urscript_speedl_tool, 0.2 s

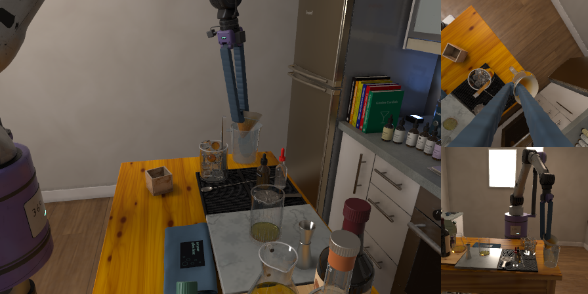R 73 387 1171, 14 99 4, 60 -12 79, 3. Camera 1530, 0 40 91, 100 0 0

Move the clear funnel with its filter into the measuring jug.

speedl(in_tool([0.003, -0.005, 0.056, 0.00, 0.00, 0.00]), a=5)
rq_move(255)
